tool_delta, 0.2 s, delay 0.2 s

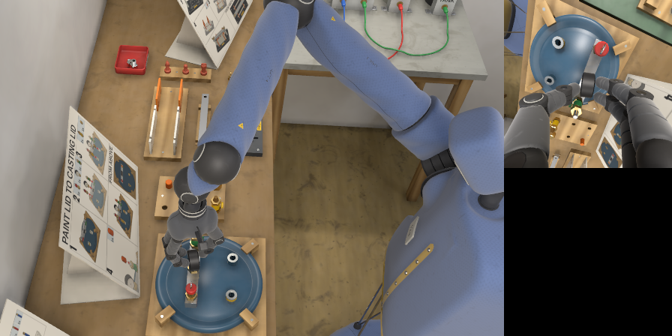R -53 1235 749, 0 100 0, -96 0 -29, 25, tips 0 -25 177, 15 22 178, -15 22 178. Base. Camera 1389, 5 77 64, 100 -7 0

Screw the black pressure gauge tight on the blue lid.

R501499487501500422509t500496500i500506500m500505500 B500500500
